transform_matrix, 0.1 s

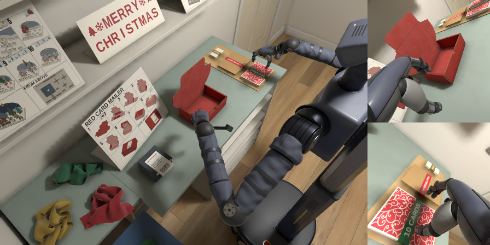R 558 -336 969, 13 3 -99, 98 13 14, 73, tips 15 3 124, 24 90 125, 6 91 125, -10 40 66, -22 39 59. L 454 260 1012, 20 -17 -96, -74 62 -26, 72, tips 15 -4 125, 24 -91 125, 7 -91 125, -10 -40 66, -21 -39 60. Base. Camera -45 852 2033, 44 -42 -79, -69 -73 0
right matrix: -0.131 0.982 0.135 0.558 0.991 0.128 0.026 -0.336 0.009 0.137 -0.991 0.969; gripper: 0.073; thumb: 0.015 0.003 0.124; index: 0.024 0.090 0.125; middle: 0.006 0.091 0.125; ring: -0.010 0.040 0.066; little: -0.022 0.039 0.059
left matrix: -0.639 -0.742 0.204 0.454 -0.769 0.616 -0.168 0.260 -0.001 -0.264 -0.965 1.012; gripper: 0.072; thumb: 0.015 -0.004 0.125; index: 0.024 -0.091 0.125; middle: 0.007 -0.091 0.125; ring: -0.010 -0.040 0.066; little: -0.021 -0.039 0.060
base: 0.000 0.000 0.000

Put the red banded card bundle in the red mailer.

right matrix: -0.105 0.985 0.135 0.556 0.994 0.103 0.023 -0.341 0.008 0.137 -0.991 0.969; gripper: 0.072; thumb: 0.016 0.003 0.124; little: -0.021 0.039 0.059
left matrix: -0.639 -0.742 0.203 0.454 -0.770 0.616 -0.168 0.261 -0.001 -0.264 -0.965 1.012; gripper: 0.073; thumb: 0.015 -0.003 0.125
